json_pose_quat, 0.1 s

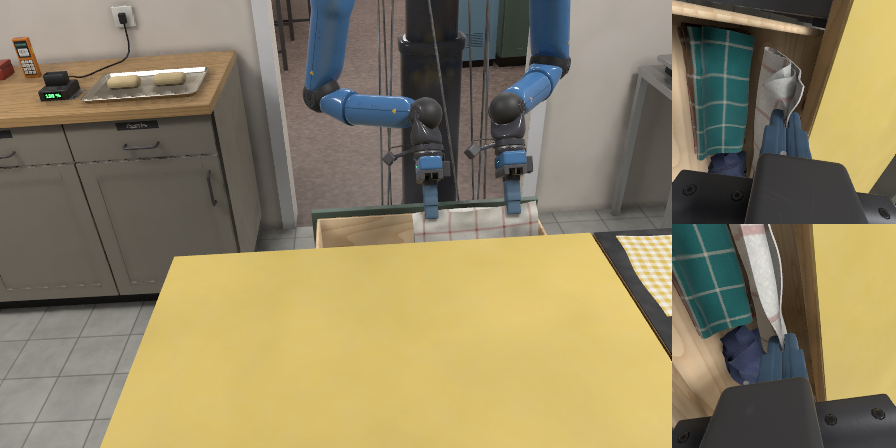R 348 -56 825, 57 0 -82, 82 0 57, 3. L 347 125 825, 56 0 -83, 83 -1 56, 4. Base. Camera 1492 -210 1547, -84 -4 -54, -1 100 -7
{"right": {"position": [0.348, -0.056, 0.825], "rotation": [0.212, 0.674, 0.676, 0.210], "gripper": 0.003}, "left": {"position": [0.347, 0.125, 0.825], "rotation": [0.208, 0.678, 0.674, 0.209], "gripper": 0.004}, "base": [0.000, 0.000, 0.000]}

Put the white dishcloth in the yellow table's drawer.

{"right": {"position": [0.351, -0.056, 0.802], "rotation": [0.208, 0.675, 0.677, 0.207], "gripper": 0.000}, "left": {"position": [0.350, 0.125, 0.801], "gripper": 0.005}}
